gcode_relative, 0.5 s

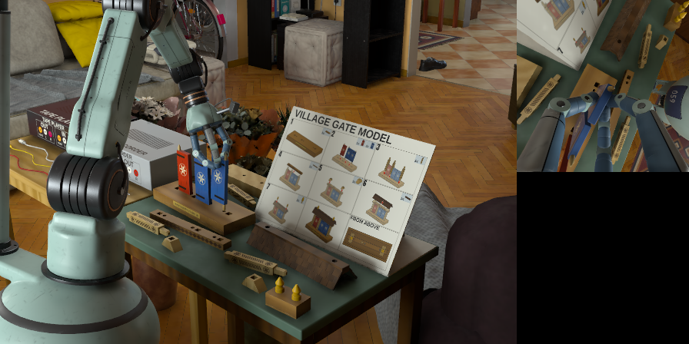R 416 47 158, -10 -45 -89, -97 23 -1, 9, tips 0 -16 147, 9 7 145, -8 7 144. Base. Camera -877 -978 812, 76 53 -38, 57 -82 -1

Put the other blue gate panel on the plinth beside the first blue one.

G91 G1 X0.2 Y4.1 Z-2.4 A-0.3 B-2.3 C0.5 S0.0
